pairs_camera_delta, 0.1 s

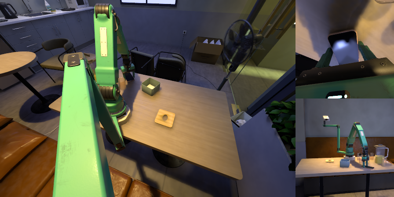R -170 -194 972, 1 63 77, -90 35 -28, 76. Camera 1307, 0 -69 -73

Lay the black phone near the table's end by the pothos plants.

position x=+0 y=-5 z=-5 grip=-10
